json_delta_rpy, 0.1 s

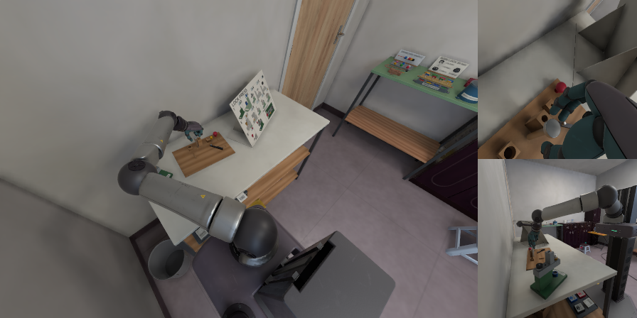R 684 -148 99, 0 0 -100, 17 -99 0, 37, tips 15 21 124, 24 73 125, 6 72 125, -10 40 66, -21 39 60. Base. Camera 0 107 806, 46 -39 -80, -65 -76 0

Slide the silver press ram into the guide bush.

{}
